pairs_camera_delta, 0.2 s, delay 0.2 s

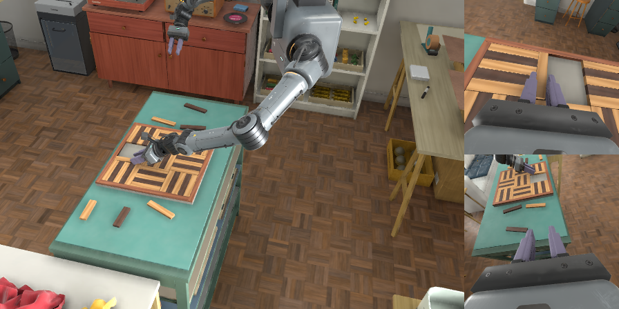R -280 -498 2059, -20 96 -22, -97 -18 14, 29. L -390 16 1735, -82 27 51, 23 -65 72, 22. Base. Camera 1234, 4 -74 -67

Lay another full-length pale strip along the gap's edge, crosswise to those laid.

R: position x=+0 y=+0 z=+0 | L: position x=+0 y=+1 z=-1 grip=+15 | base forward=+0 left=+0 turn_left=+0.0
